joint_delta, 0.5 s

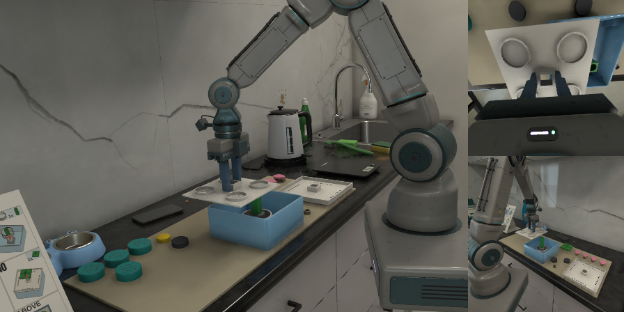R joints 27 19 27 115 -11 48 32, 492 -27 172, 0 0 -100, -42 -91 0, 33. Torso joints 554. Base. Camera 260 975 506, 21 -95 -25, -98 -20 -7

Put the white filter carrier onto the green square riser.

R616449483526534517349487 B500500500
